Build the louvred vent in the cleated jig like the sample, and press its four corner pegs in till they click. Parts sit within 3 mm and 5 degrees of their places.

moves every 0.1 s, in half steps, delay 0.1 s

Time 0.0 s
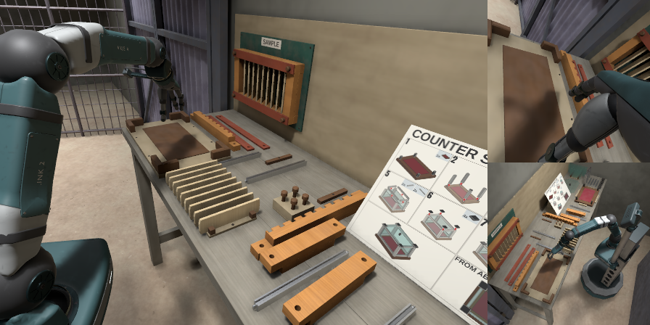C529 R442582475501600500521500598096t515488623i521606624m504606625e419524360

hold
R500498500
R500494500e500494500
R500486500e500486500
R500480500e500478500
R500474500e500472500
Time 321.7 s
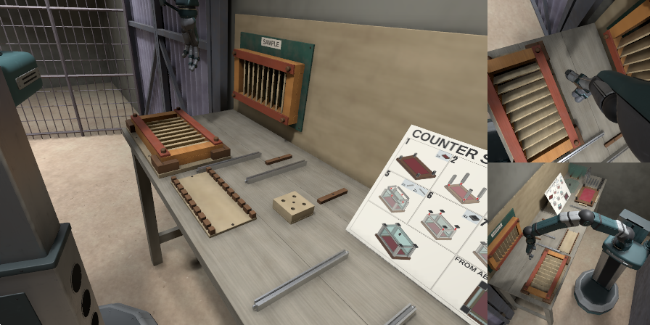C529 R446545512468580449543560567001t552591586i515609622m503606625e408458446

Rt469392534
Rt473394535
Rt472392534
Rt470392534
Rt469389533
Rt472392535
Rt470393535
Rt470394535
Rt501418536i503507497m501511497
Rt521448526i503506497
Rt524476511i504506498m501511497
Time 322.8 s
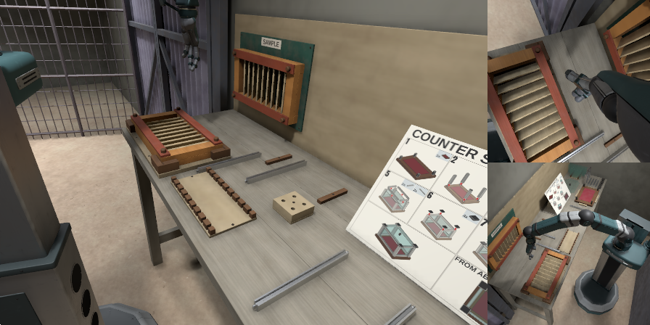C529 R446545512468580449543560567003t552591586i516610622m504609625e408458446

Rt505501497i504506497m500511496
Rt507497497m500511496
Rt512479504i503505497m500511495
Rt513480505i502507496m500510495
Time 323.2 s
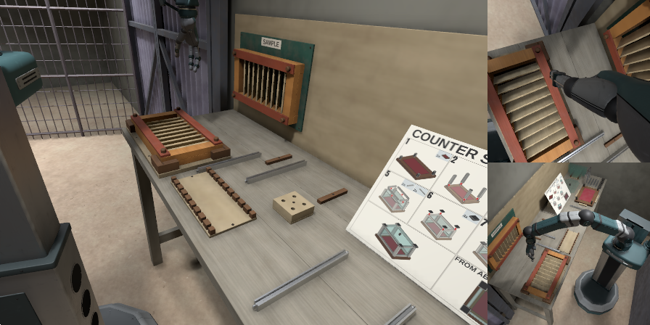C529 R446545512468580449543560567028t570577594i521617619m504624620e408458446

Rt513480502i502507496m500508496
Rt509483500i501507496m500506498
Rt508481501i501505497m500504498
Rt502482503i501504497m500504498
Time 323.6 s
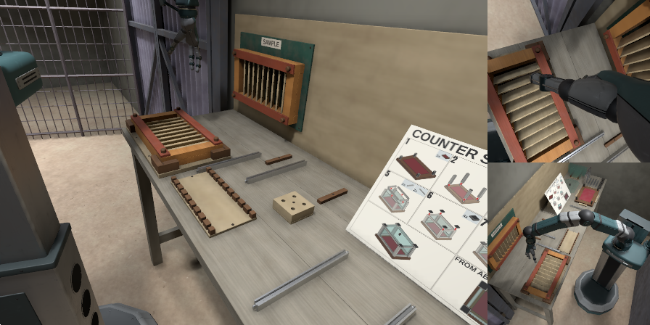C529 R446545512468580449543560567066t587550599i523626614m504636615e408458446

Rt499486504i501504497m500504498
Rt498490504i501504497
Rt499490502i501504497m500503498
Rt497486503i501504497m500503498
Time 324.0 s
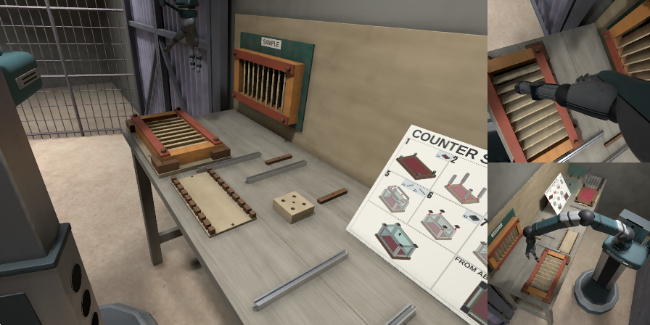C529 R446545512468580449543560567090t588531603i524631610m504640612e408458446

Rt497484503i501504497m500503498
Rt497484502i501504497m500503499
Rt497486501i500504496m500502498
Rt494487502i500503496m500502498
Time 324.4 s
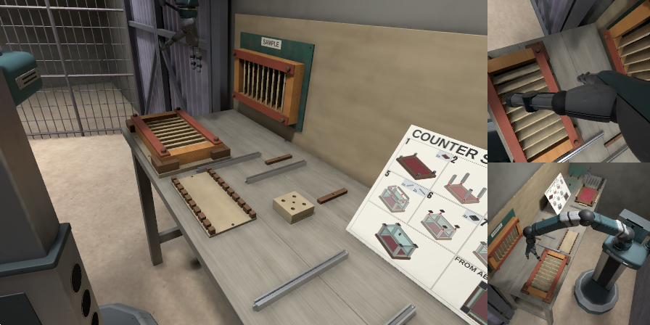C529 R446545512468580449543560567096t585514607i526635606m504644610e408458446

Rt493485502
Rt494485500i500504496
Rt495487500m500501500
Rt492492502
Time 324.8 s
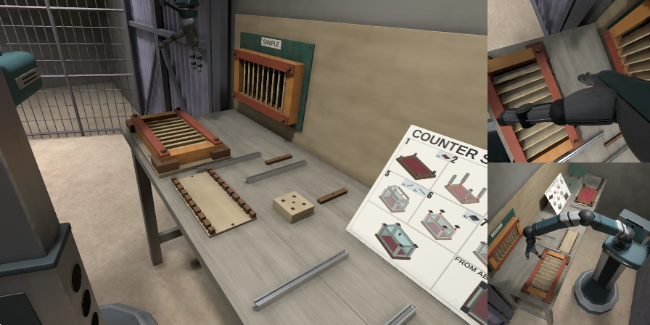C529 R446545512468580449543560567096t578496609i525636605m504646608e408458446

Rt489495504i501503497
Rt489497505
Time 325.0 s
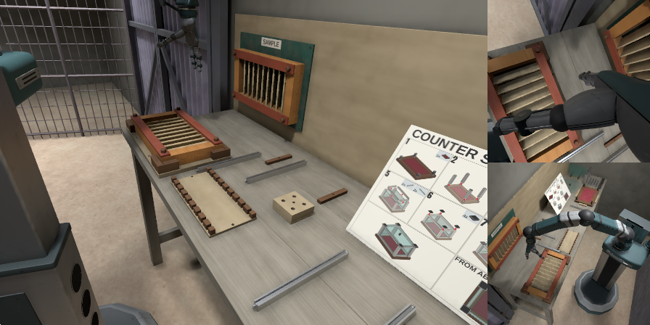C529 R446545512468580449543560567096t574490609i525639603m504647608e408458446

Rt486498506
Rt485499506
hold
Rt489500503
Rt488500503
Rt487500503
Rt484500503
Rt484500502
Rt486501501
Rt488501501
hold
hold
Rt499500500
done
